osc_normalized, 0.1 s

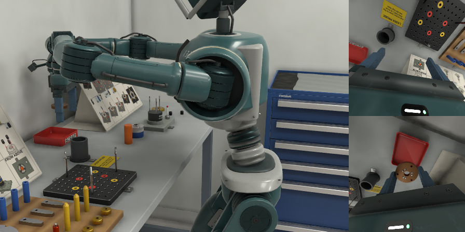R 600 -240 141, 0 -1 -100, 32 -95 1, 57. L 483 22 187, 0 0 -100, 0 100 0, 110. Base. Camera 28 1324 570, 10 -95 -28, -99 -10 1

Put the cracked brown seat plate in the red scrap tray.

[0.000, 0.002, -0.127, -0.001, 0.003, -0.017, 0.14, 0.000, 0.000, 0.000, 0.000, 0.000, 0.000, -1.00, 0.000, 0.000, 0.000]
